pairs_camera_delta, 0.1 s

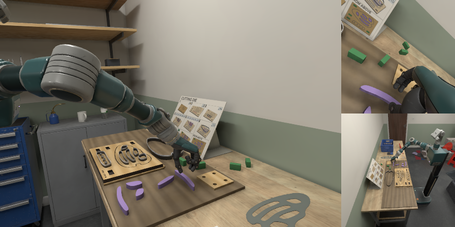R 58 204 777, 5 98 18, 92 -11 37, 29, tips 15 25 124, 23 68 125, 6 69 125, -10 40 66, -21 39 60. Base. Camera 416, -5 -98 -19

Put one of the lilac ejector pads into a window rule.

position x=+1 y=+17 z=+3 rotation rx=+0.1 ry=+0.1 rz=-0.3 grip=+1 thumb thumb_x=-1 thumb_y=+0 thumb_z=+0 index index_x=+0 index_y=-1 index_z=+0 ring ring_x=+0 ring_y=+0 ring_z=+0 little little_x=+0 little_y=+0 little_z=+0 | base forward=+0 left=+0 turn_left=+0.0
